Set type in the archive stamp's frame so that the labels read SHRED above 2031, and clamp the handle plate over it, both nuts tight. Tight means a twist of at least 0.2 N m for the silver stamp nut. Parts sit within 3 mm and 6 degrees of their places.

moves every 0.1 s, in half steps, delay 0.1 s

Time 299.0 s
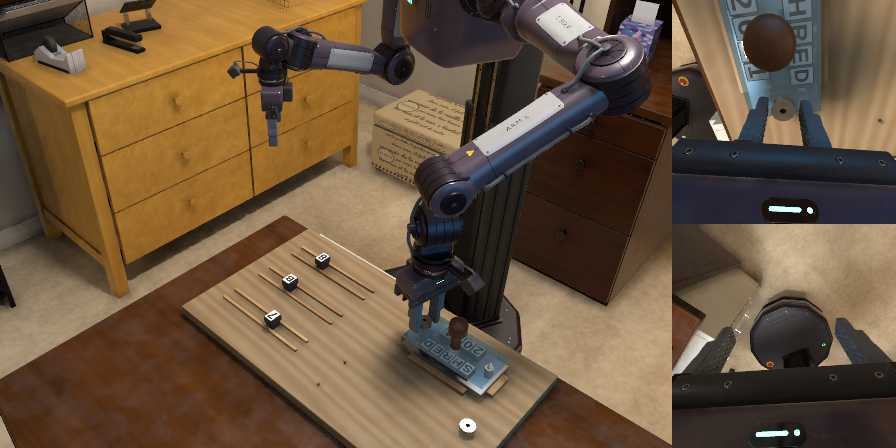C536 R462695604500600500498500600110e533670652 L538710461500600500424500435033e598600477

L500498503500390500500
L502498501500392500500
L502498501500392500500
L500498503500390500500
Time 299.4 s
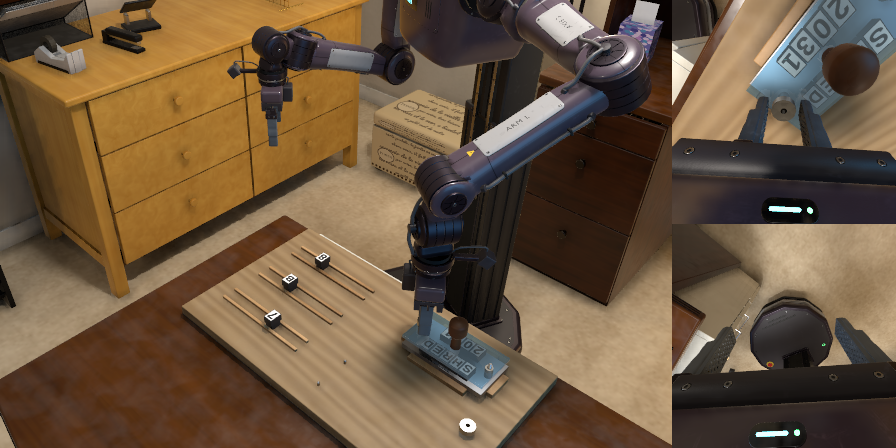C536 R462695604500600500498500600110e533670652 L538710461500600500498500400033e598600477

L502498504500392500500
L502498504500392500500
L502496501500392500500
L502498501500392500500
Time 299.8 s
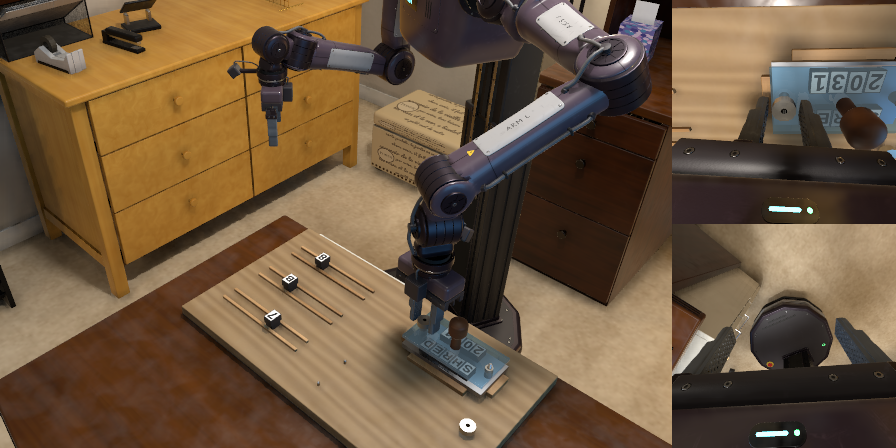C536 R462695604500600500498500600110e533670652 L538710461500600500573500432033e598599477

L502498501500398500483
L500498503500436500500
L500498503500476500500
L502498504500494500500
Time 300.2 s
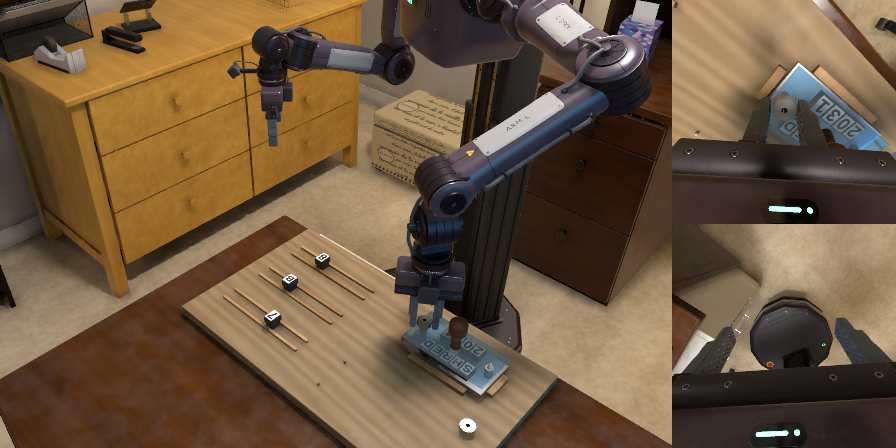C536 R462695604500600500498500600110e533670652 L538710461500600500599500486023e598600477

L500498503
hold
L500498503500500500492
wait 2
L500498503500548500500
L500498503500594500500
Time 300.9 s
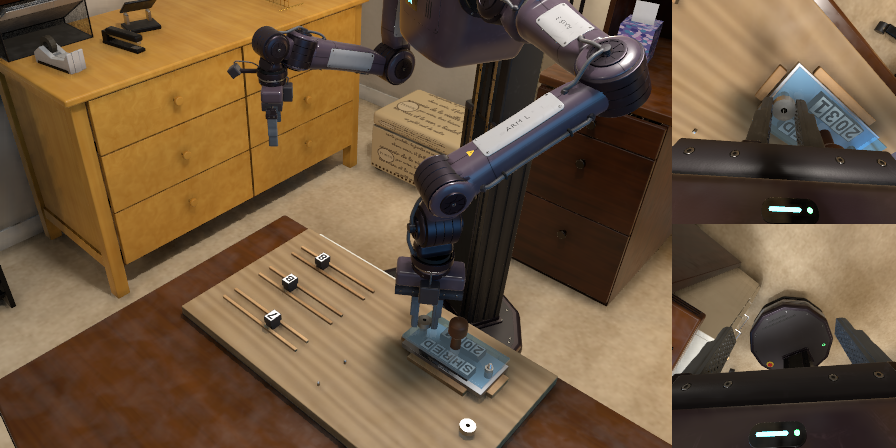C536 R462695604500600500498500600110e533670652 L538710461500600500599500487023e598600477

L500498503500608500500
L502498504500610500500
L503498502500610500500
L503498502500608500500
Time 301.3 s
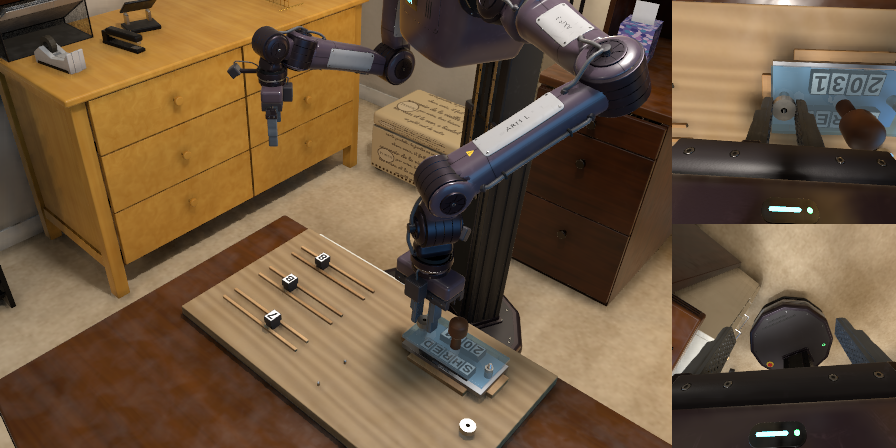C536 R462695604500600500498500600110e533670652 L538710461500600500561500421023e598600477

L502498501500608500500
L502498501500610500500
L502498501500610500500
L502498501500608500500
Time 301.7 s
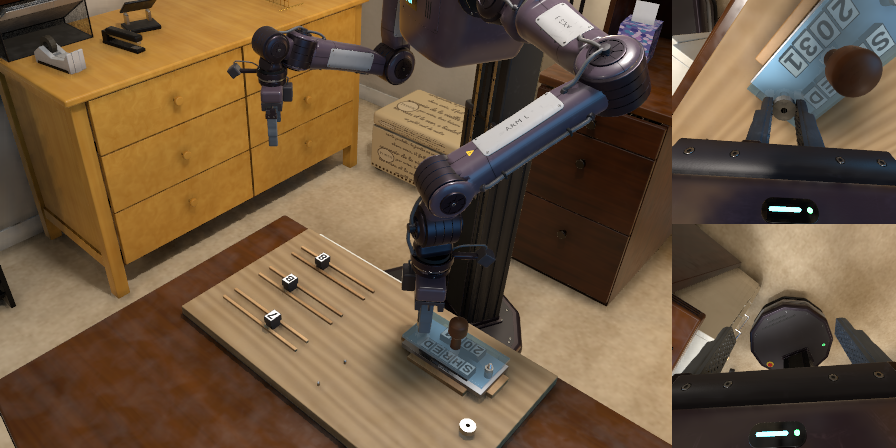C536 R462695605500600500498500600110e533670652 L538710461500600500481500402023e598600477

L502498501500608500500
L502498501500610500500
L502498501500610500500
L502498501500608500500
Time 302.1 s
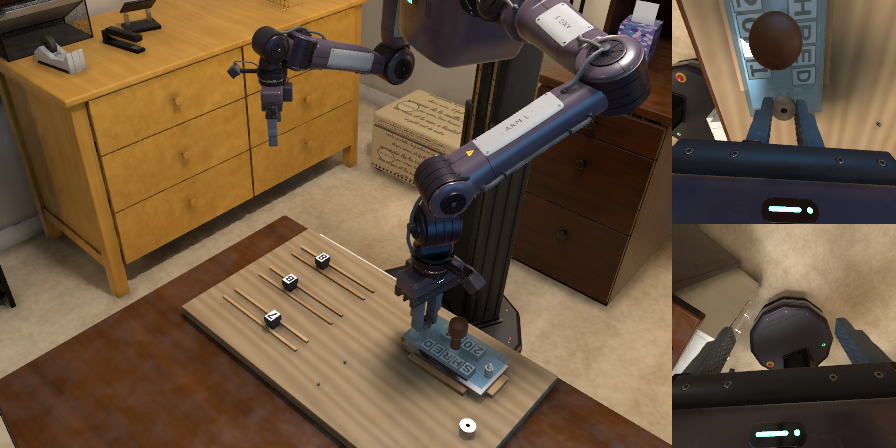C536 R462695604500600500498500600110e533670652 L538710461500600500414500449023e598600477

L502498501500610500500
L502498501500610500500
L502498501500608500500
L502498501500608500500
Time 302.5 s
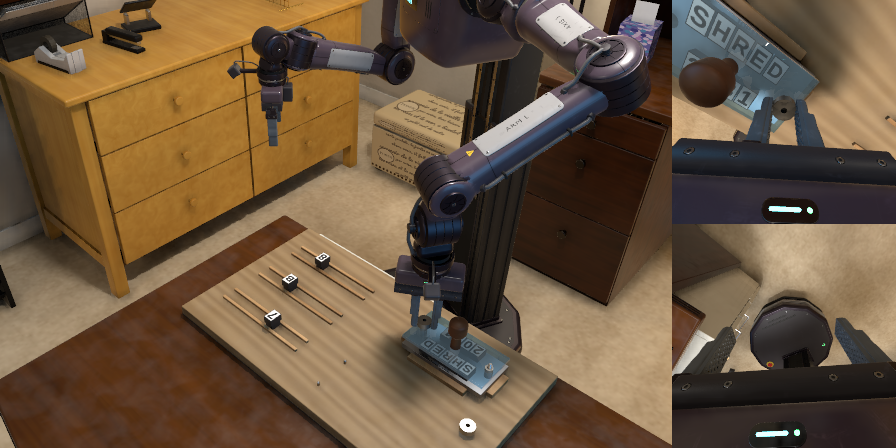C536 R462695604500600500498500600110e533670652 L538710461500600500405500530023e598600477

L500498500500610500500
L500498500500610500500
L502498501500608500500
L502498501500608500500
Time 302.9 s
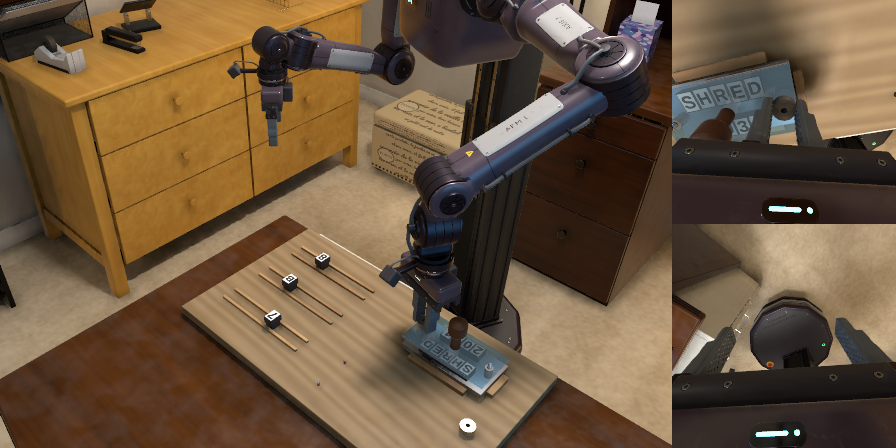C536 R462695604500600500498500600110e533670652 L538710461500600500460500591023e598600477

L500498503500610500500
L500498503500610500500
L500498503500610500500
L502498504500602500510
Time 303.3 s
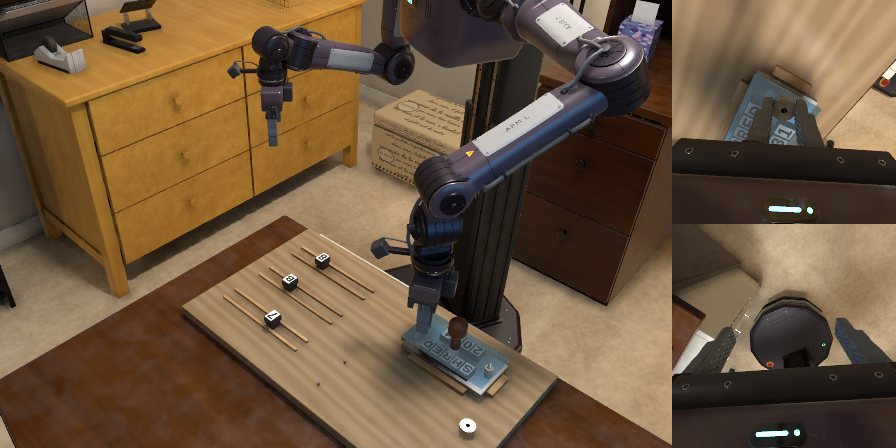C536 R462695604500600500498500600110e533670652 L538710461500600500541500591023e598600477

L502498504500562500500
hold
L502498504500504500500
L502498501500492500500
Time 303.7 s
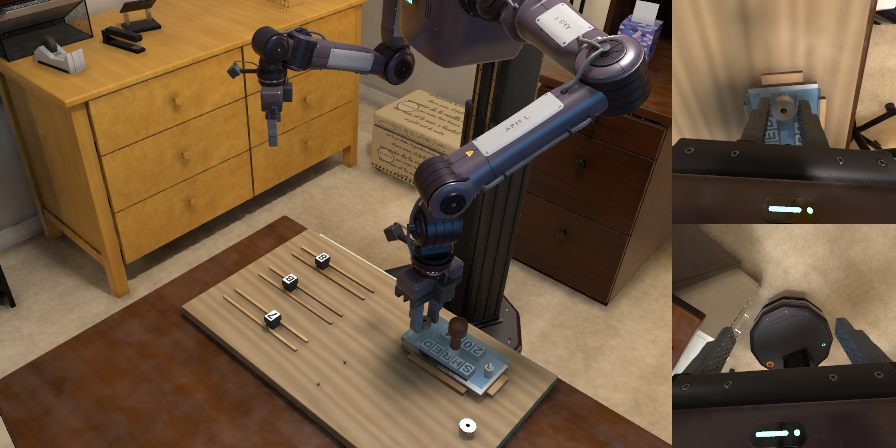C536 R462695604500600500498500600110e533670652 L538710461500600500579500561033e598600477

L502498501500452500500
L500498503500412500500
L500498503500394500500
L500498503500392500500
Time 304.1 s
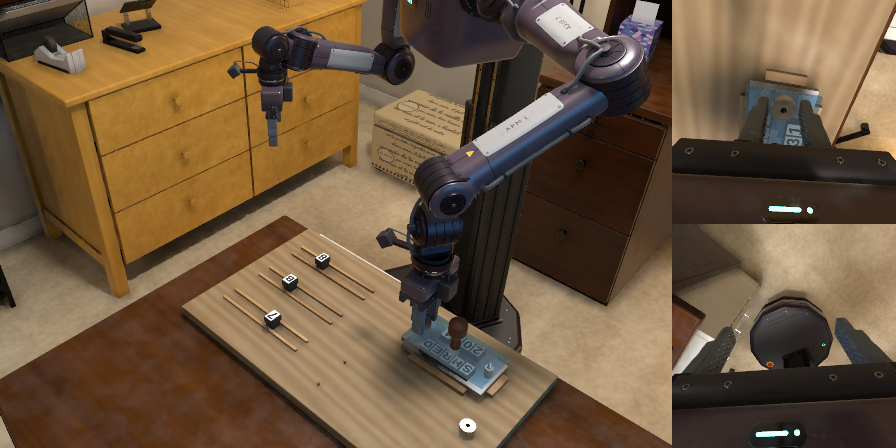C536 R462695604500600500498500600110e533670652 L538710461500600500553500585033e598600477

L503498502500392500500
L503498502500392500500
L502498501499392502500
L500498503497390500500
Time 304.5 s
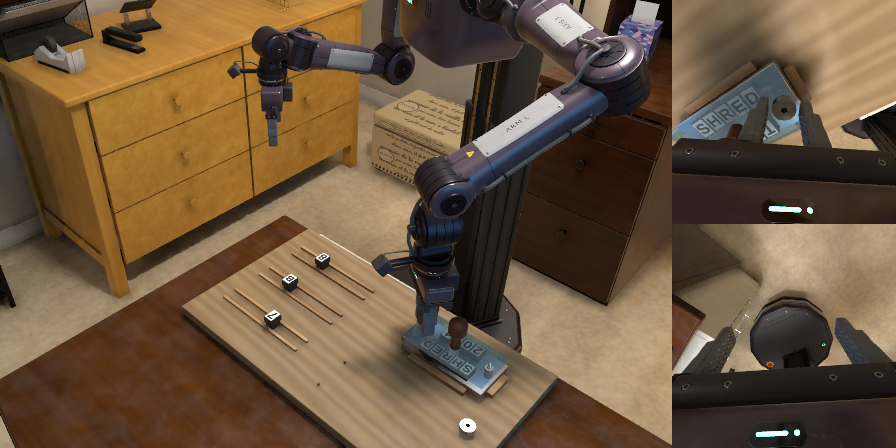C536 R462695604500600500498500600110e533670652 L538710461500600501473499596033e598600477

L500498503500390500500
L500498503500392500500
L502498501500392500500
L500498503500392500500
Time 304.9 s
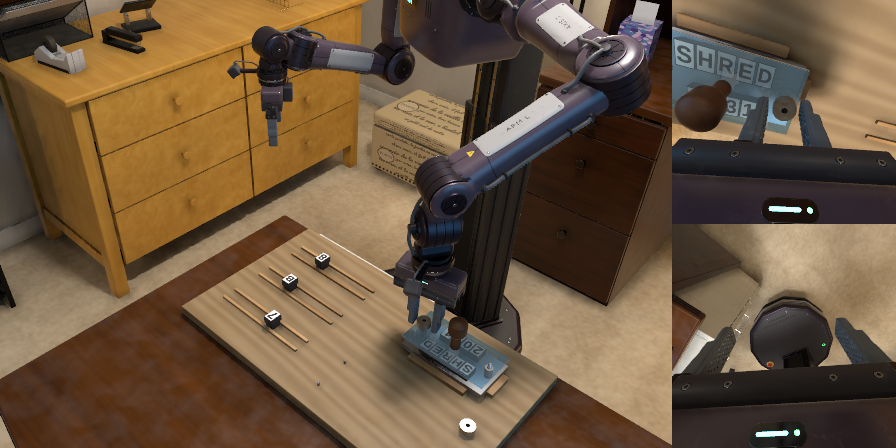C536 R462695604500600500498500600110e533670652 L538710461500600500410500543033e598600477

L502496501500392500500
L500498503500390500500
L500498503500390500500
L502498504500392500500
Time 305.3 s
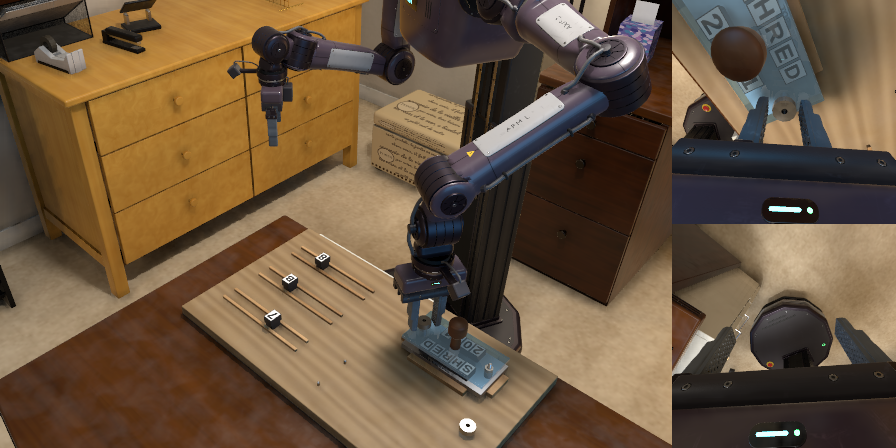C536 R462695604500600500498500600110e533670652 L538710461500600500408500461033e598600477

L503498502500392500500
L502498501500392500500
L502498501500392500500
L500498503500390500500
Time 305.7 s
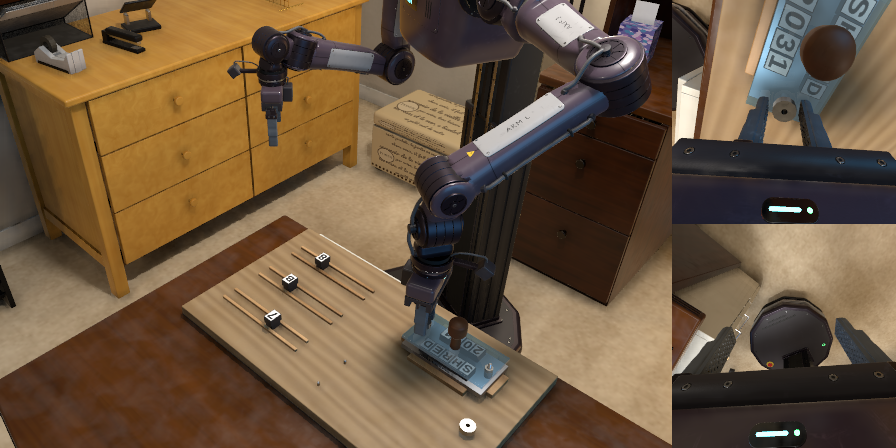C536 R462695604500600500498500600110e533670652 L538710461500600500467500406033e598600477

L500496503500390500500
L502498504500392500500
L503498502500392500500
L502498501500392500500
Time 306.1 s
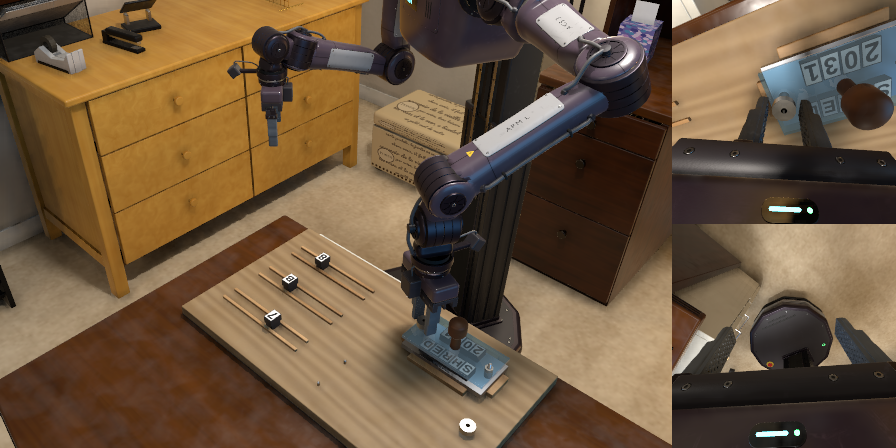C536 R462695604500600500498500600110e533670652 L538710461500600500549500413033e598600477

L502498501500390500500
L500498503500398500483
L500498503500436500500
L502498504500476500500
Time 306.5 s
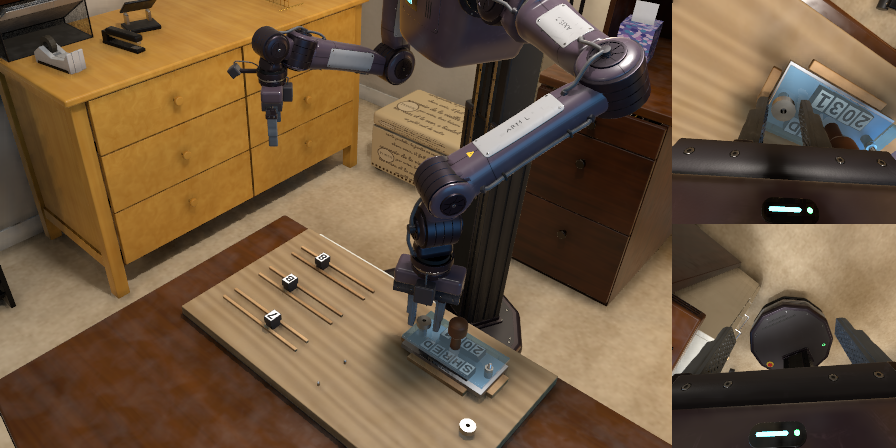C536 R462695604500600500498500600110e533670652 L538710461500600500597500476033e598601477

hold
hold
L503498502500500500500
L503498502500500500492
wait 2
L503498502500548500500
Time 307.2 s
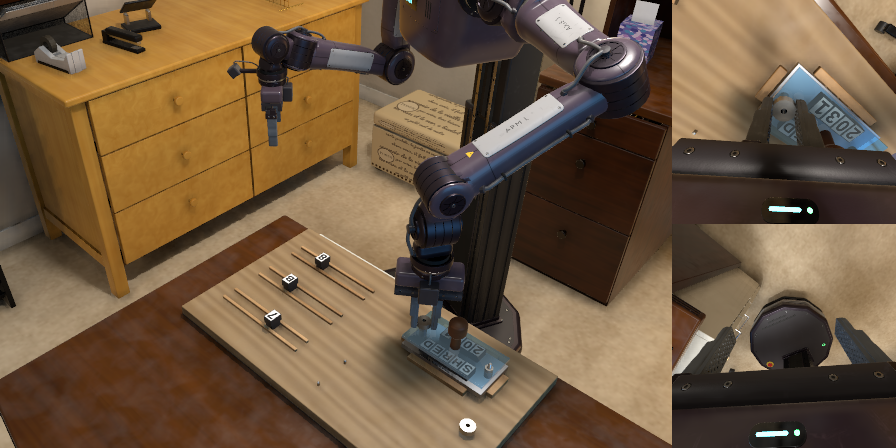C536 R461695604500600500498500600110e533670652 L538710461500600500599500487023e598601477

L503498502500598500500
L503498502500612500500
L503498502500612500500
L503498502500612500500
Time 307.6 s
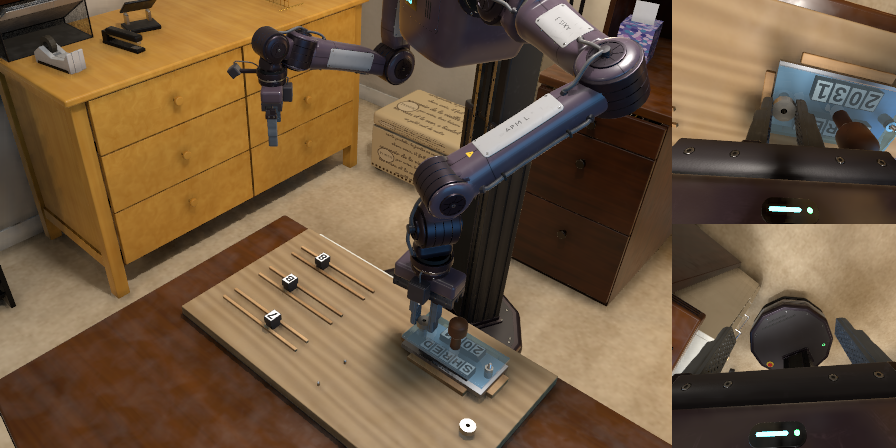C536 R461695604500600500498500600110e533670652 L538710461500600500582500442023e598600477

L502498501500614500500
L502498501500614500500
L502498501500612500500
L502498501500614500500
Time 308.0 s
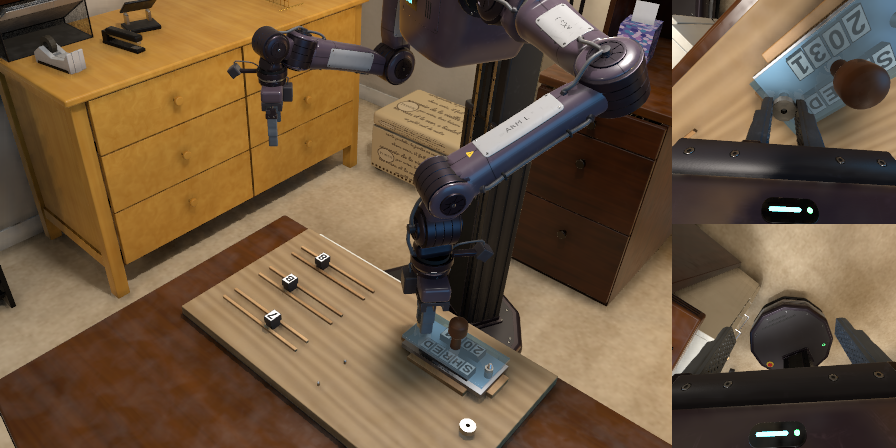C536 R462695604500600500498500600110e533670652 L538710461500600500498500400023e598600477

L502498501500608500500
L502498501500580500500
L502498501500552500500
L502498501500540500500
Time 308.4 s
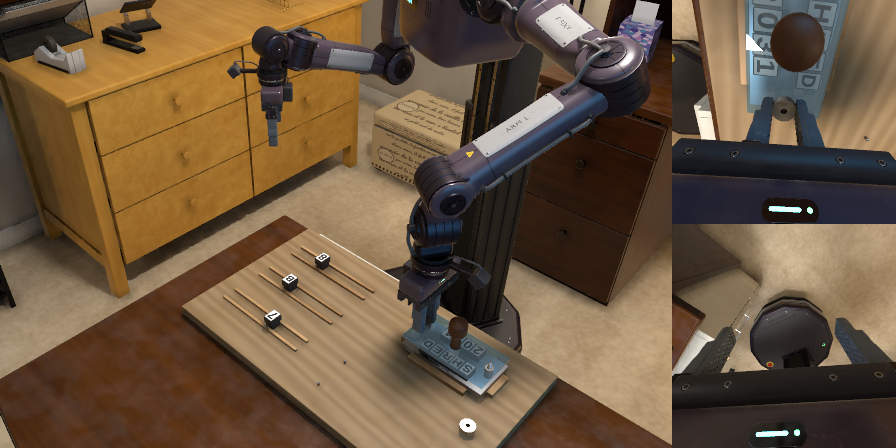C536 R462695604500600500498500600110e533670652 L538710461500600500429500430023e598600477

L502498501500538500500
L502498501500536500500
L502498501500542500500
L502498501500570500500
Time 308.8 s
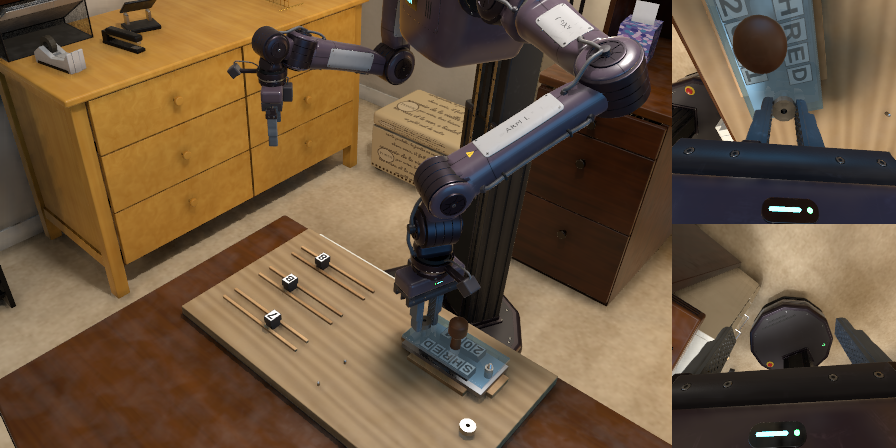C536 R462695604500600500498500600110e533670652 L538710461500600500411500454023e598600477

L502498501500598500500
L502498501500610500500
L502498501500614500500
L502498501500612500500
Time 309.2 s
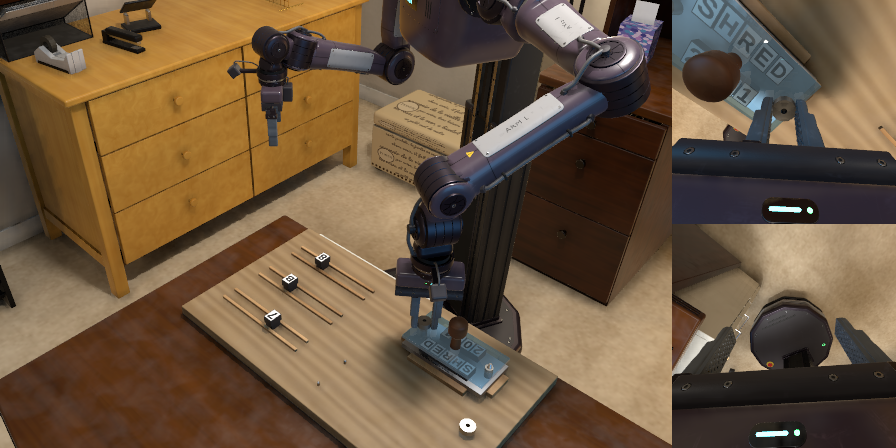C536 R462695604500600500498500600110e533670652 L538710461500600500402500520023e598600477

L502498501500606500500
L502498501500582500500
L502498501500554500500
L502498501500540500500
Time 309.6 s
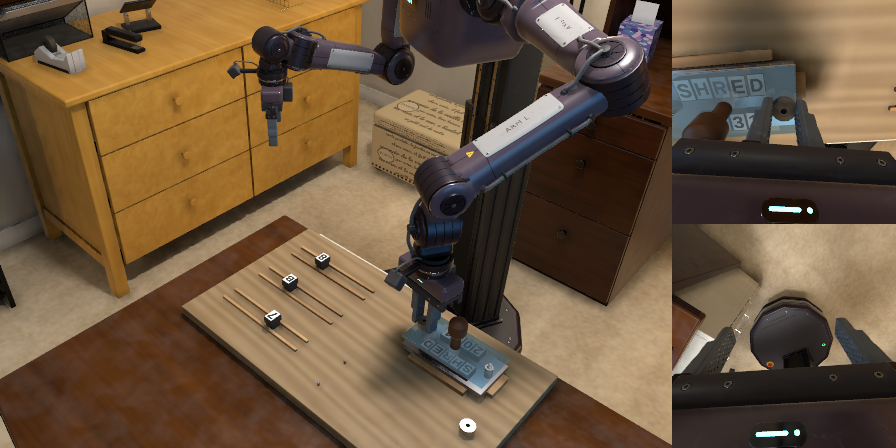C536 R462695604500600500498500600110e533670652 L538710461500600500444500583023e598600477

L502498501500536500500
L502498501500536500500
L502498501500544500500
L502498501500570500500
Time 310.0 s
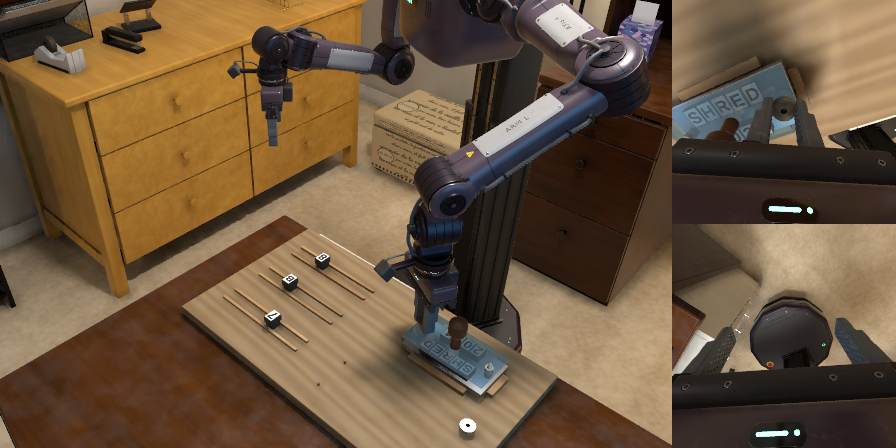C536 R462695604500600500498500600110e533670652 L538710461500600500470500595023e598600477

L502498501500592500500
L502498501500578500500
L502498501500554500500
L502498501500486500500
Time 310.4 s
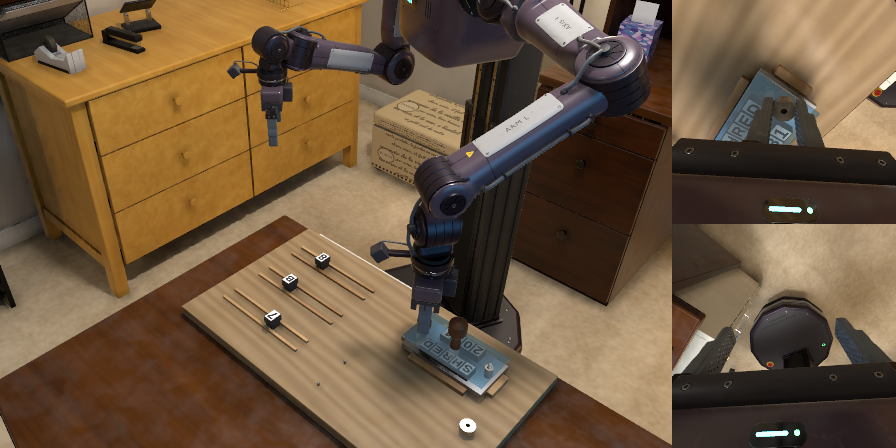C536 R462695604500600500498500600110e533670652 L538710461500600500526500597023e598600477

hold
L502498504
hold
hold
L502498504500524500500
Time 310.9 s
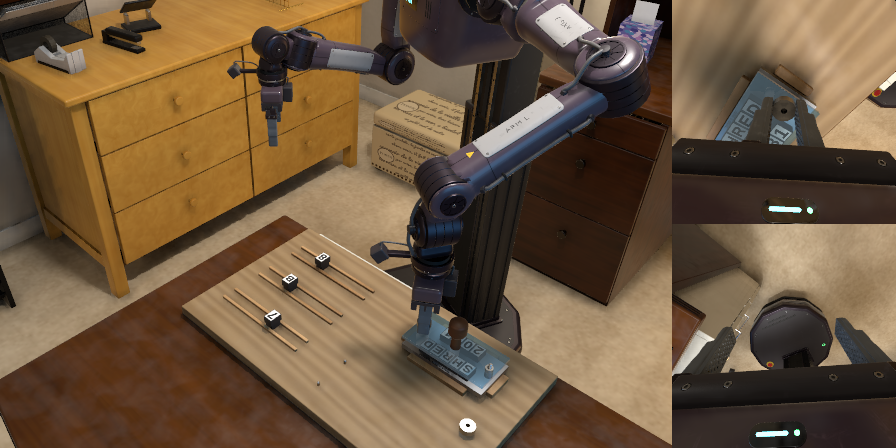C536 R462695604500600500498500600110e533670652 L538710461500600500521500598023e598600477

L502498504500552500500
L500498503500564500500
L500498503500560500500
L502498501500538500500
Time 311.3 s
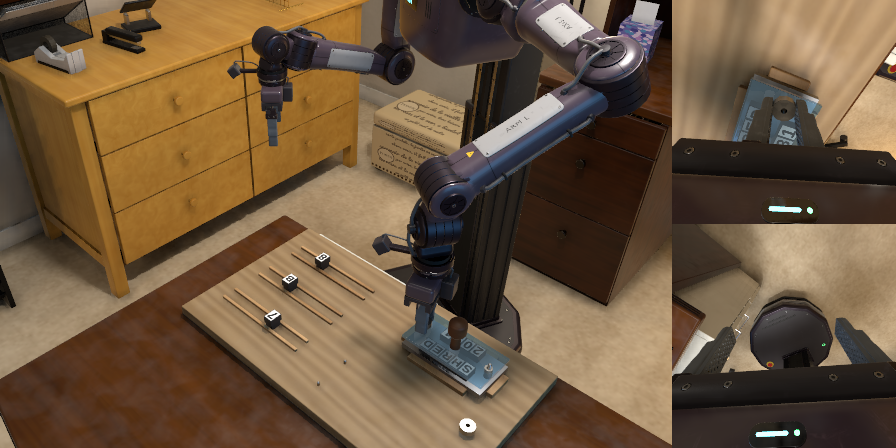C536 R462695604500600500498500600110e533670652 L538710461500600500549500587023e598600477

hold
hold
L500498503499504502512
hold
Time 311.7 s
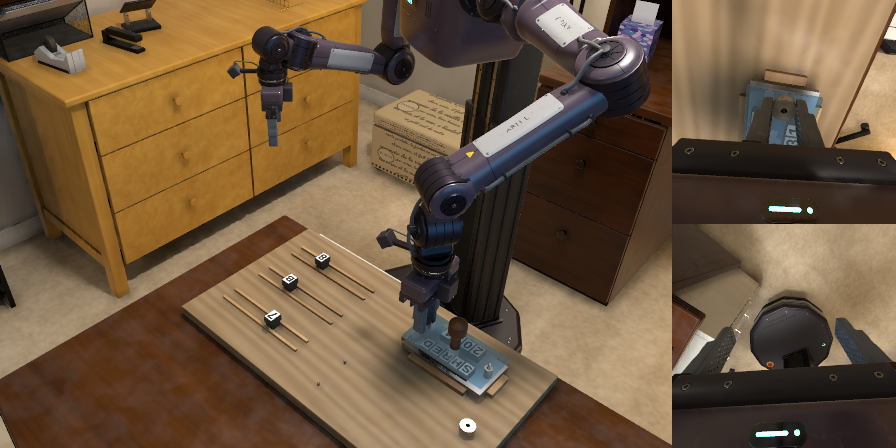C536 R462695604500600500498500600110e533670652 L538710461500600500562500579023e598600477

hold
L500498503500502500500
L502494501
L502474501
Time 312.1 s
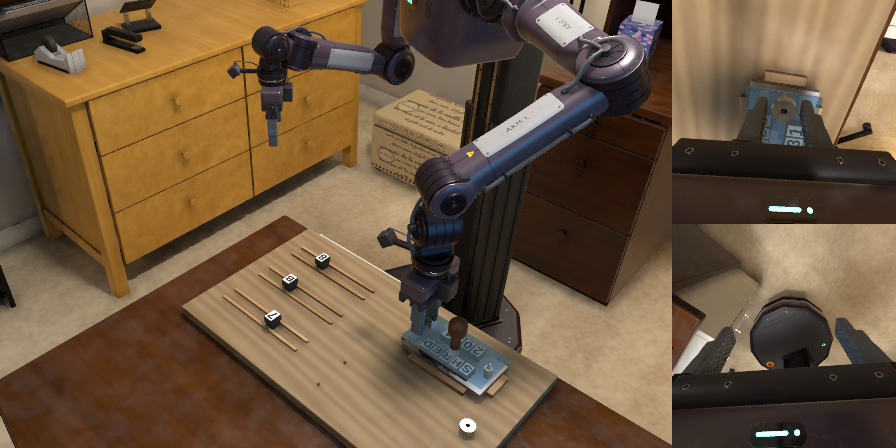C536 R462695604500600500498500600110e533670652 L538710461500600500563500578035e598600477

L503452500500496500500
L504432491500478500500
L508422479500458500500
L513440462500434500500
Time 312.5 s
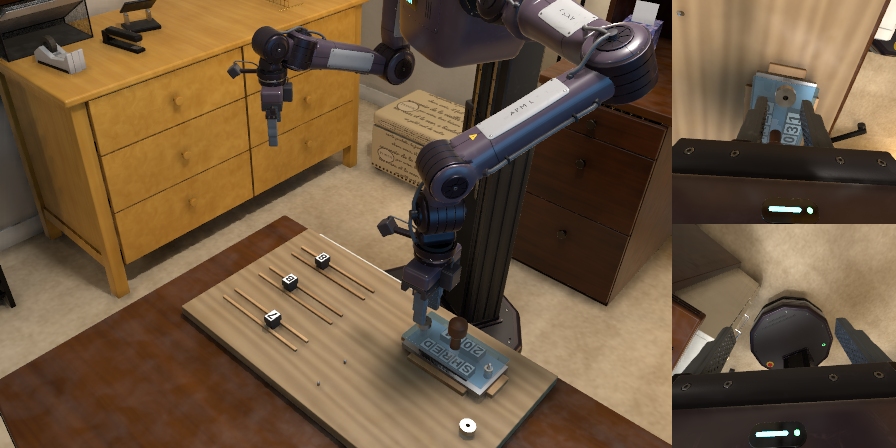C536 R462695604500600500498500600110e533670652 L538701459500600500557500582035e600593478

L514470451500416500500
L517488448500410500500
L518496446500406500503
L518500449500406500500
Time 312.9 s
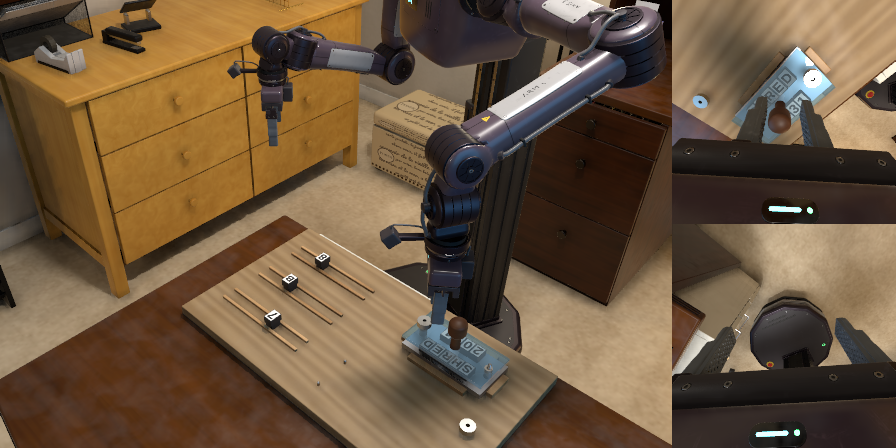C536 R462695604500600500498500600110e533670652 L541693449500600500501500600035e601589478

L518502449498408499500
L517508448498408499500
L517516448499408502500
L517524448499408502500
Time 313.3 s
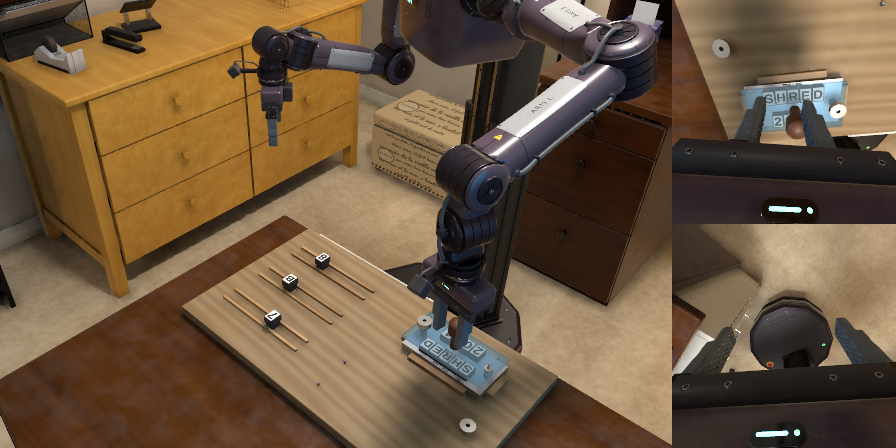C536 R462695604500600500498500600110e533670652 L544693438500600500441500581038e599595477

L517532448498408499500
L518538449498406499500
L517538448499408502500
L514536451499414502500
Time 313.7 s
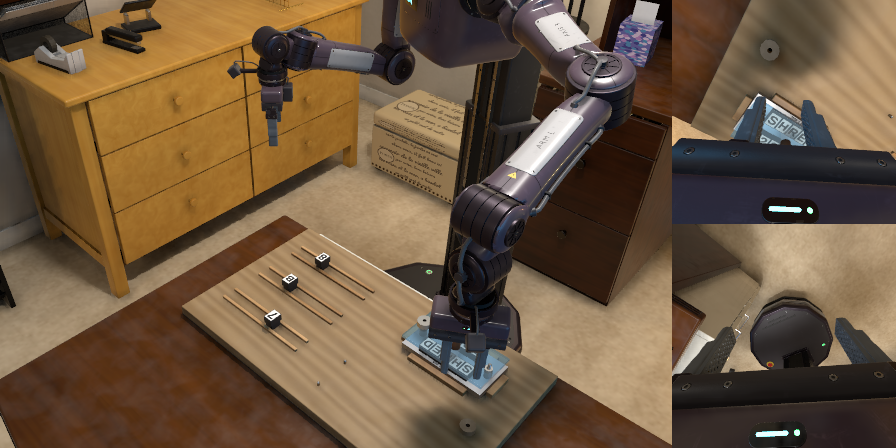C536 R462695604500600500498500600110e533670652 L548701424500600500401500512038e593607477

L514534458498424499500
L511532468498444499500
L508528483498464499500
L505514494498482499500
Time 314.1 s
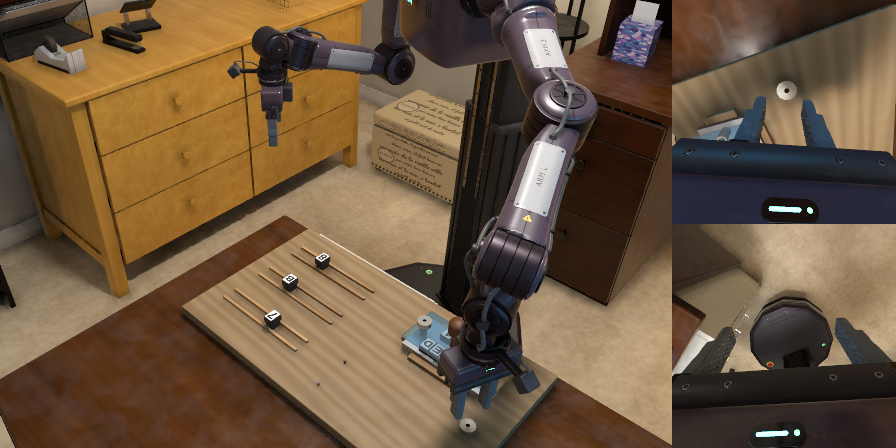C536 R462695604500600500498500600110e533670652 L551710414500600500410500456038e580617477

hold
hold
hold
hold
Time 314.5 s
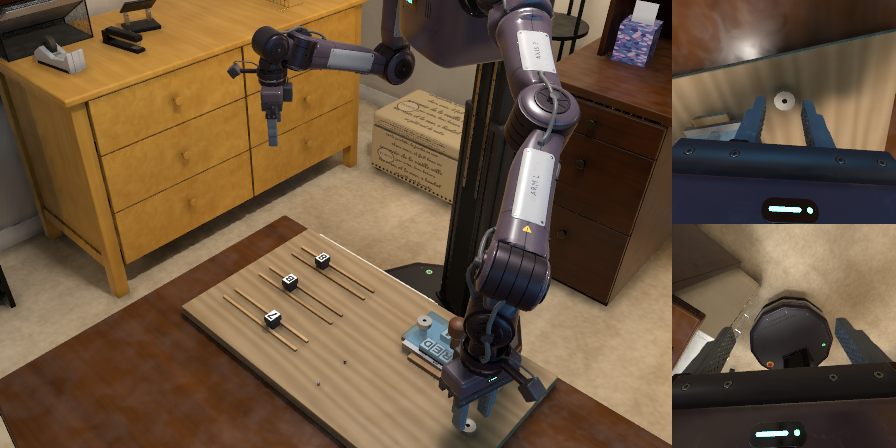C536 R462695604500600500498500600110e533670652 L551712413500600500414500449038e576618478

hold
L502498507
hold
L502496507
hold
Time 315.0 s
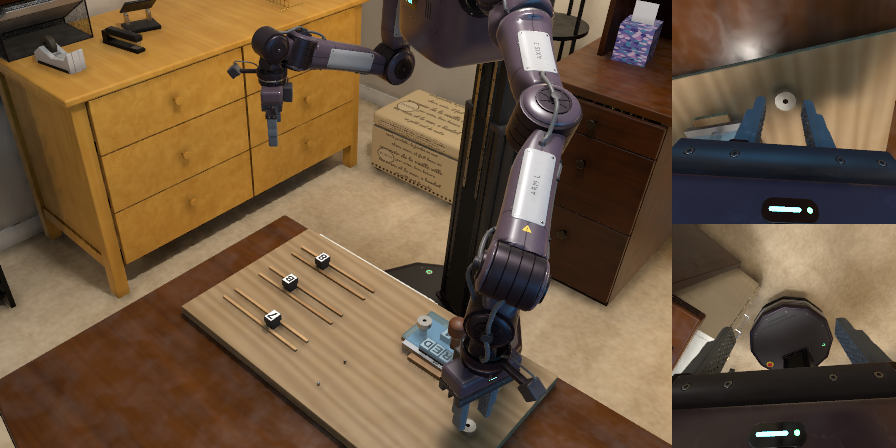C536 R462695604500600500498500600110e533670652 L552712413500600500414500449038e577618478

hold
hold
L499512504
L496528505499502502500
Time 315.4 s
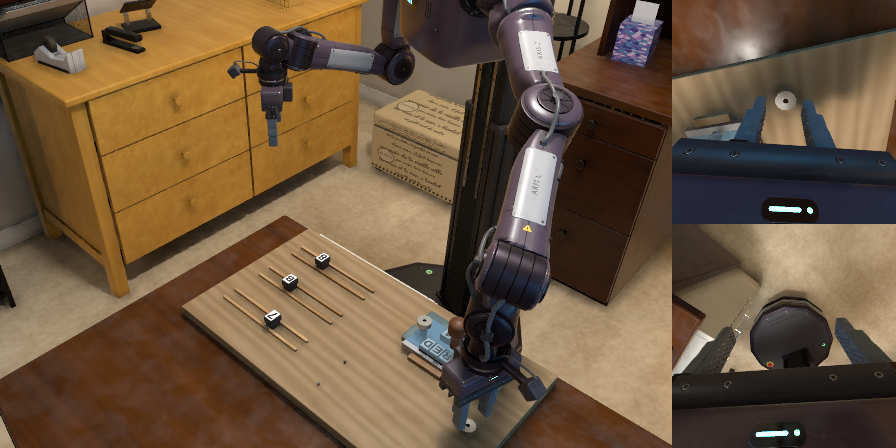C536 R462695604500600500498500600110e533670652 L552712413500600500414500449038e577618478

L496532505
L501526506500500500477
L501512506
hold
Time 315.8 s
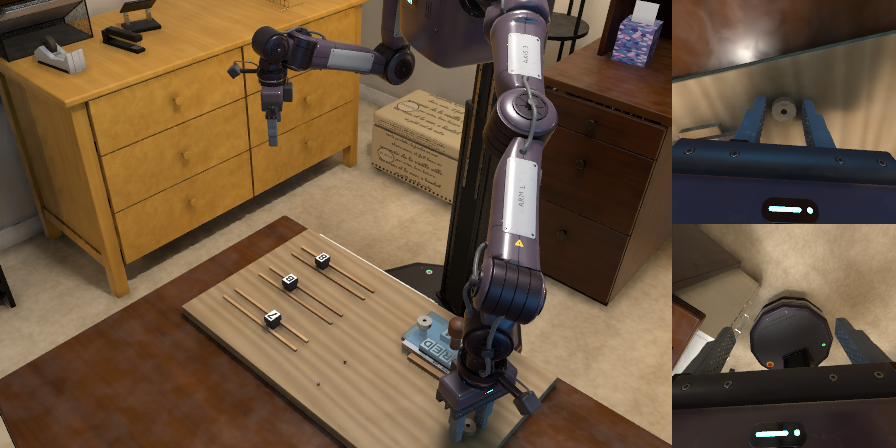C536 R462695604500600500498500600110e533670652 L551719413500600500414500450038e569621479

hold
hold
hold
L501494506
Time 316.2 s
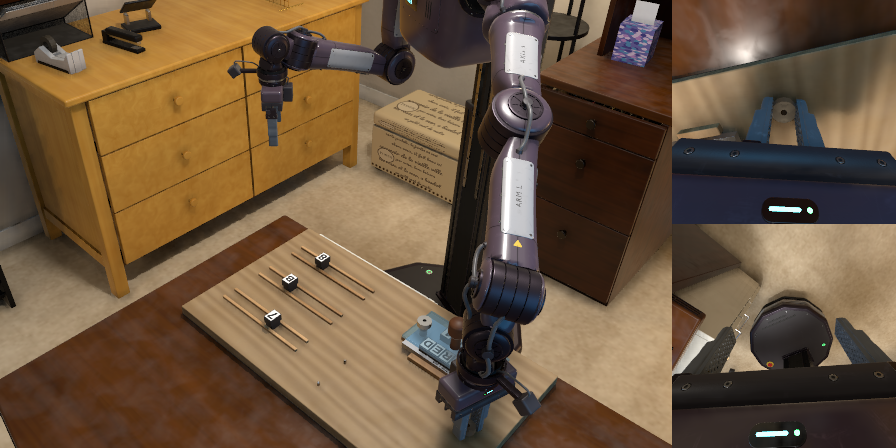C536 R462695604500600500498500600110e533670652 L551719413500600500414500450023e567621479

L502478507500498500500
L504460508500496500500
L508452513500478500500
L511452526500446500500
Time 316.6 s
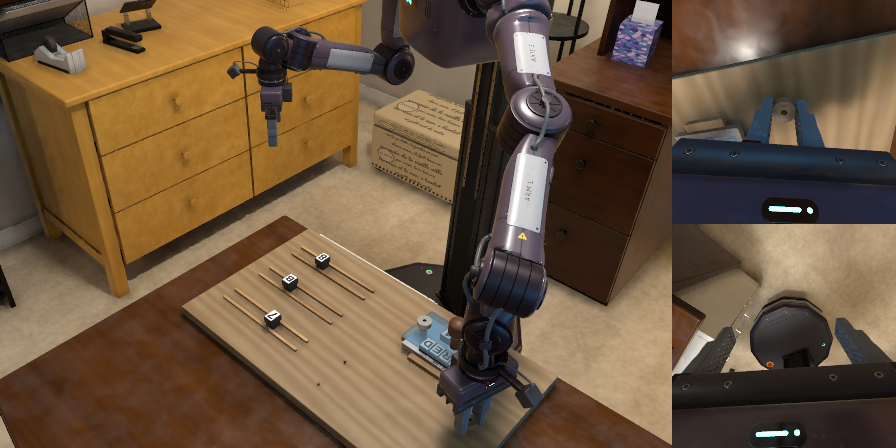C536 R461695604500600500498500600110e533670652 L551714413500600500416500446023e574620478

L513458532500420500500
L515470536500406503500
L515480536500402503500e552470501
L517486535500402500500
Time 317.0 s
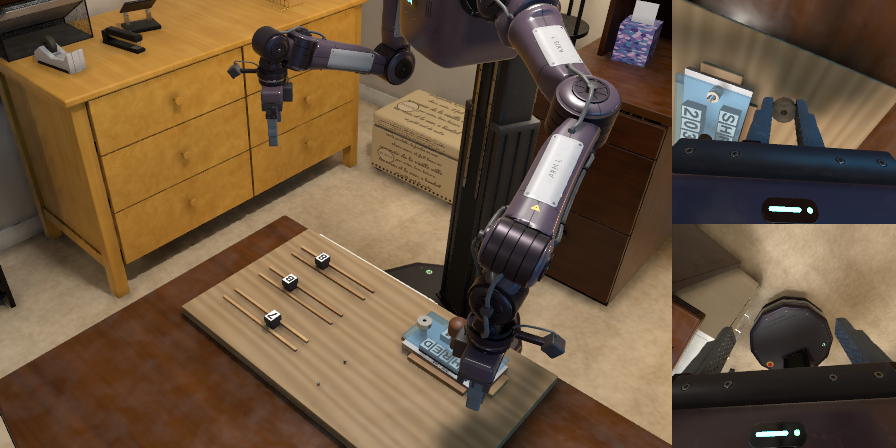C536 R462695604500600500498500600110e533670652 L554707419500600499463499407023e591615478

L517488535500404500500
L516490532502410501500
L516490529502416501500e511440496
L513492530500418500500
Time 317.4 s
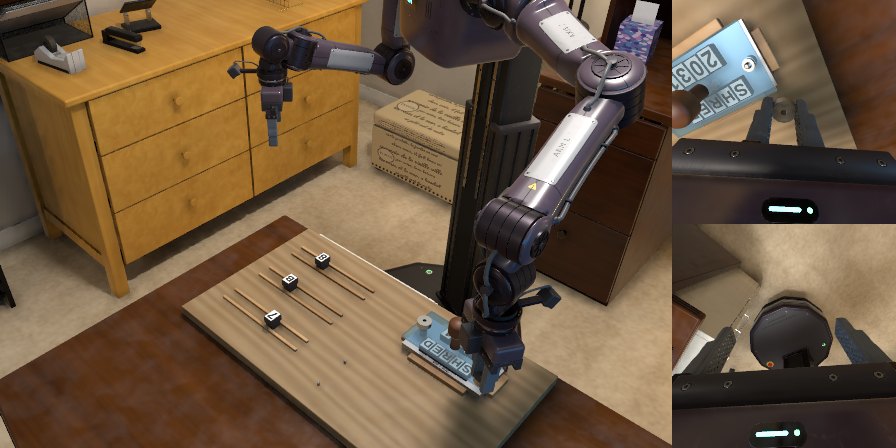C536 R462695604500600500498500600110e533670652 L557705425500600500533500406023e599606478

L515492531500418500500e494426498
Re498500499 L518494533500412503500e497442500
L516494532500406503500e502456504
L518498533500406500500
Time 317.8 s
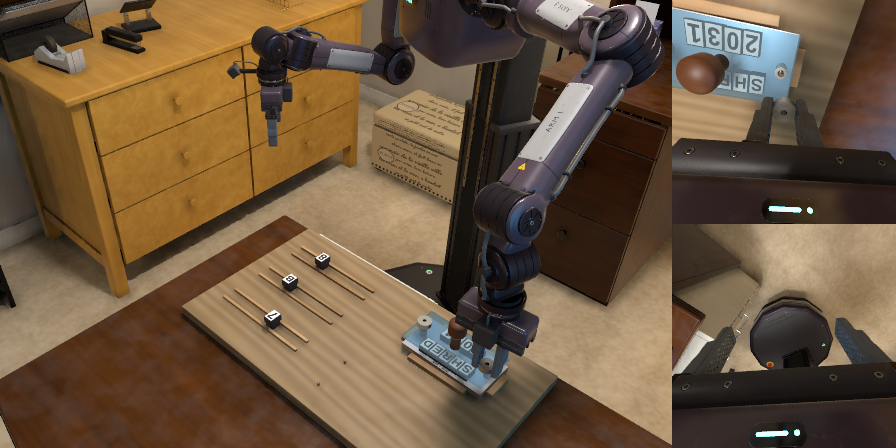C536 R461695605500600500498500600110e533670652 L560704432500600500584500446023e598589478

L517500530500410500500
L512506524500428500500
L508514519500450500500
L506512512500472500500
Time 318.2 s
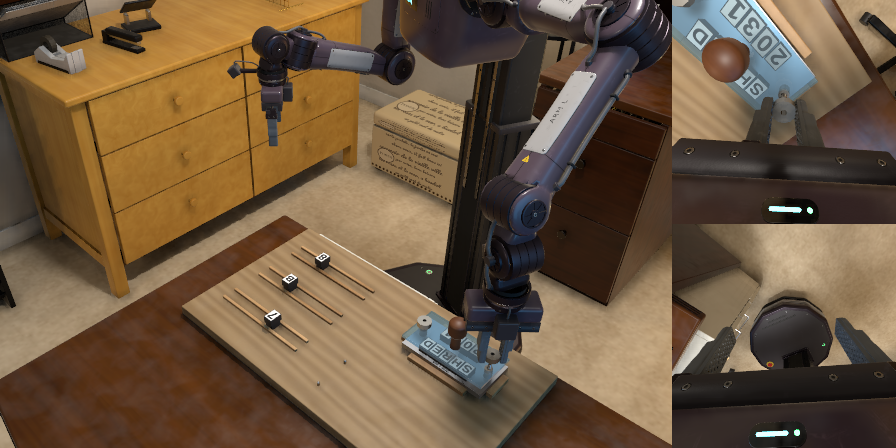C536 R462695604500600500498500600110e533670652 L563705437500600500600500503023e599584479

L504504505
hold
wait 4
L502498501
hold
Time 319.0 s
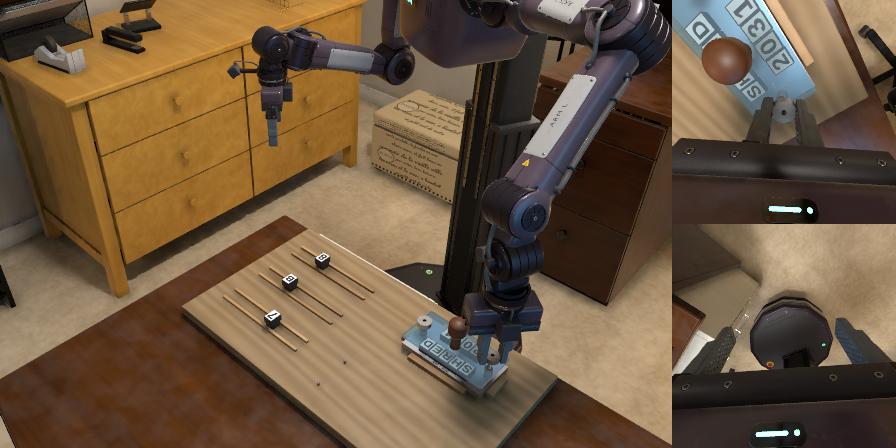C536 R462695604500600500498500600110e533670652 L563707438500600500599500511023e600584478

hold
L502496501
L502496501499498502500
L499496502
L499500502500500500500
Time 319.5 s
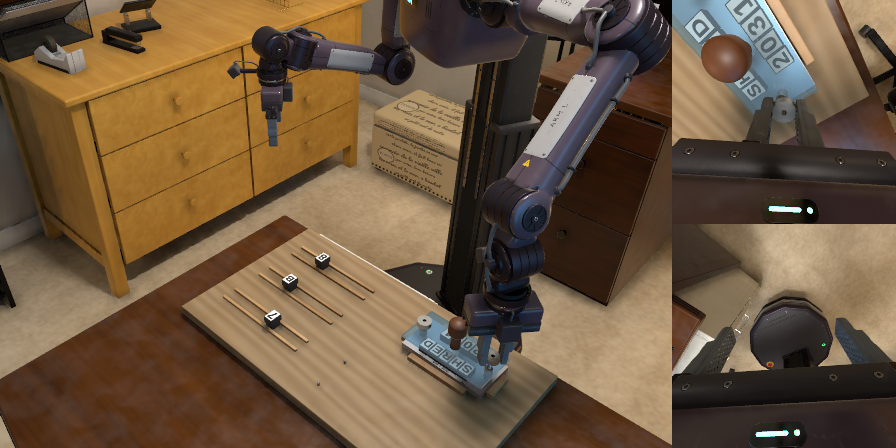C536 R462695604500600500498500600110e533670652 L563707437500600500599500512023e600584479

L499506502
L500510503
L500508503
L502508504
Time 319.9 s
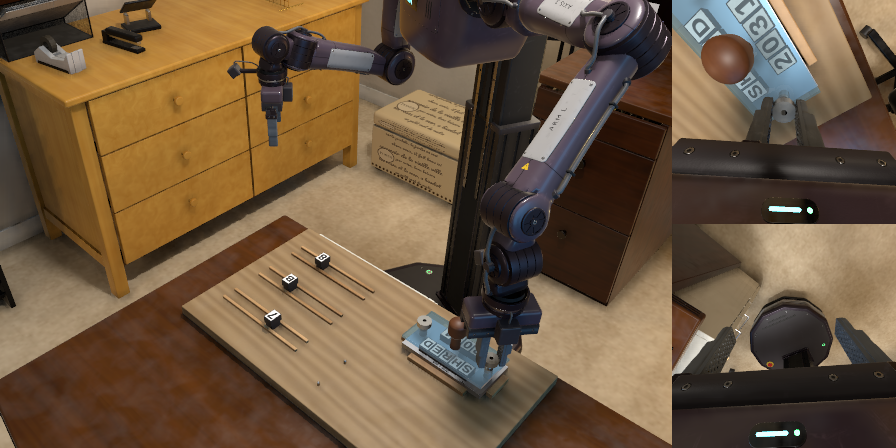C536 R462695604500600500498500600110e533670652 L563708437500600500599500512023e600586478

L503506502
hold
L502500501
hold
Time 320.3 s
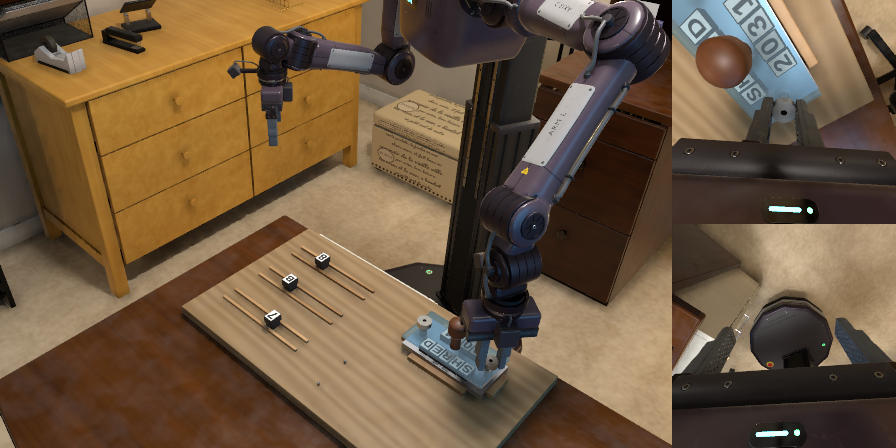C536 R462695605500600500498500600110e533670652 L563710438500600500599500512023e600588478

hold
L502500501500524500500
L502500501500562500500
L502500501499584502500
L502500501499590502500
